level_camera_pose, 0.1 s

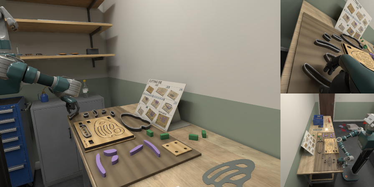R -535 364 1269, 1 100 -1, 100 -1 -4, 36, tips 15 21 124, 24 72 125, 6 72 125, -10 40 66, -21 39 60. Base. Camera 416, -1 19 98, 100 5 0
R366591567501600499600499496036t500500500i500500500m500500500r500500500l500500500 B500500500

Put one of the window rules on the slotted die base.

R366591567501600499600499497036t500501500r499500500
